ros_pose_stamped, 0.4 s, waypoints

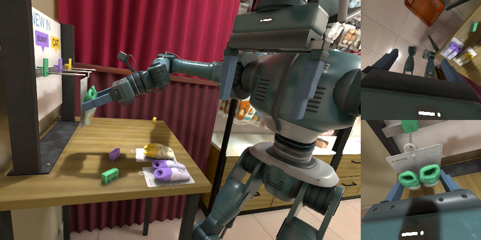R 552 -331 179, 82 -33 -47, -36 -93 2, 86. L 417 81 274, 0 0 -100, 0 -100 0, 110. Base. Camera 688 231 304, -62 -74 -26, -78 61 14
right_pose: {position: {x: 0.5517, y: -0.3313, z: 0.1788}, orientation: {x: 0.842, y: -0.152, z: 0.507, w: 0.103}}
right_gripper: {position: 0.0856}
left_pose: {position: {x: 0.4167, y: 0.0813, z: 0.2744}, orientation: {x: 1.000, y: 0.000, z: 0.000, w: 0.000}}
left_gripper: {position: 0.1100}
base: {forward: 0.0000, left: 0.0000, turn_left: 0.000}

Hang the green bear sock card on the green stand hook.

right_pose: {position: {x: 0.5870, y: -0.3447, z: 0.1755}, orientation: {x: 0.842, y: -0.151, z: 0.507, w: 0.103}}
right_gripper: {position: 0.0696}
left_pose: {position: {x: 0.4167, y: 0.0814, z: 0.2744}, orientation: {x: 1.000, y: 0.000, z: 0.000, w: 0.000}}
base: {forward: 0.0001, left: 0.0000, turn_left: 0.000}
